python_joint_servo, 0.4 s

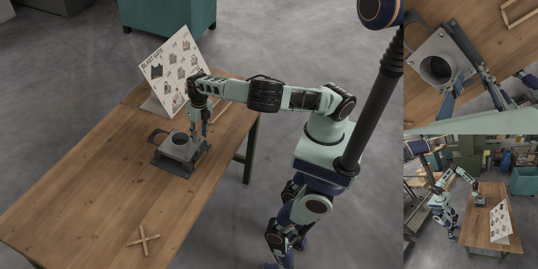R joints -63 61 -67 106 -115 -62 -9, 496 135 96, 0 0 -100, -37 -93 0, 43. Torso joints 437. Base. Camera 6 1011 1140, 33 -61 -72, -88 -47 -1
arm.servo_j([-1.096, 1.068, -1.171, 1.844, -2.003, -1.089, -0.159])
arm.gripper.move(0.043)
torso.move(0.437)
base.move(0.000, 0.000, 0.000)

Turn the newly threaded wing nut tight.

arm.servo_j([-1.031, 0.956, -1.047, 1.845, -2.127, -0.986, -0.998])
